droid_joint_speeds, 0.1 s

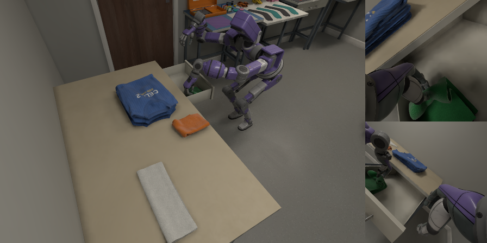R joints 106 58 -14 117 71 -100 25, 552 -285 901, 20 4 -98, 96 20 21, 52, tips 15 13 124, 21 80 126, 4 81 125, -13 81 121. L joints 134 16 -81 60 73 -84 43, 704 57 723, -31 0 -95, -95 1 31, 5, tips 11 -39 124, 21 -57 125, 4 -60 125, -13 -55 122. Torso joints 135. Base. Camera 1366 1096 1697, -34 -59 -73, -88 48 2

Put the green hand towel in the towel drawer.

[0.00, 0.00, 0.00, 0.00, 0.00, 0.00, 0.00, 0.46, 0.000, 0.000, 0.000, 0.000, 0.000, 0.000, 0.000, 0.000, 0.000, 0.000, 0.000, 0.000, 0.01, -0.09, 0.01, -0.22, 0.00, 0.03, -0.12, 1.00, 0.000, 0.000, 0.000, 0.000, 0.000, 0.000, 0.000, 0.000, 0.000, 0.000, 0.000, 0.000, 0.000, 0.000, 0.000, 0.00]
